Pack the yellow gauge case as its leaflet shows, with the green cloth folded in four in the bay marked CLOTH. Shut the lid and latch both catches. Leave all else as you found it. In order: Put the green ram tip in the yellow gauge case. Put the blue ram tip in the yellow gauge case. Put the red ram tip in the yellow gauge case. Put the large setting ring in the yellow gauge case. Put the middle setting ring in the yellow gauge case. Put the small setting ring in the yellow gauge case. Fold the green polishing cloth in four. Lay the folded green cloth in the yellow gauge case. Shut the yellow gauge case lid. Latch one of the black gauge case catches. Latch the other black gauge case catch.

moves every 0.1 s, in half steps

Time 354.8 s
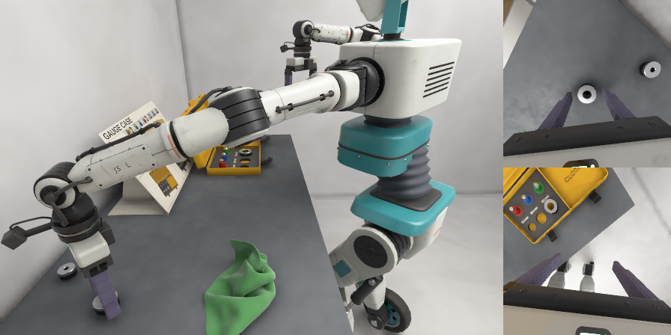C526 R546567537500600500574500567128e615510564 L425621345500600500430500571075e496532361

hold
L500500500500500500460
L500500500500500500460
L500500500500500500460
hold
hold
L500500500500500500460
L500500500500500500490
L500500500500500500490
L500500500500500500490
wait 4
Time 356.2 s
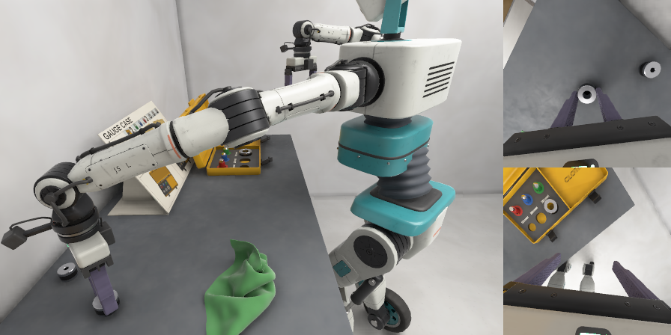C526 R546567537500600500574500567128e615510564 L425621345500600500430500571046e496532361

L500462500
L501424506
L511408530
L523414558e538502469
L534446589
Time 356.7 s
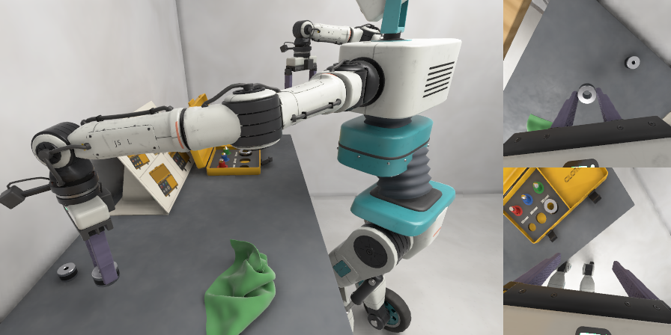C526 R546567537500600500574500567128e615510564 L427603352500600499430500571046e503531354

L542480614
L548498623
L549500626
L549500626
L547500627e485504514
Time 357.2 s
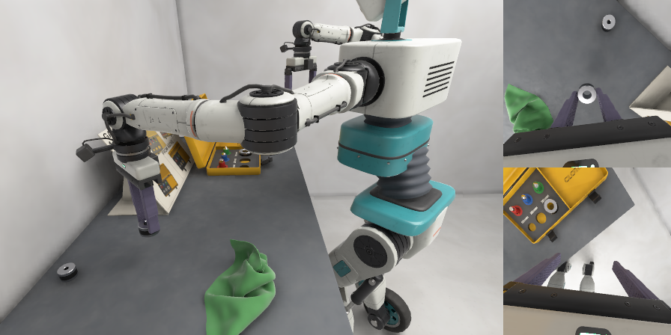C526 R546567537500600500574500567128e615510564 L439601384499600499430500571046e507531350

L547500629e474506520
L549500626
L549500626
L547500627
L546500625
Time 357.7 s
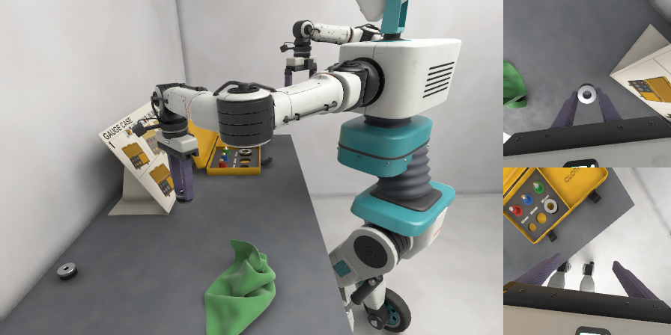C526 R546567537500600500574500567128e615510564 L452601419499600499430500571046e497531359

L548498624
L548498624
L548498623e445494582
Re500496500 L546498623e451490591
L546498623e455492600
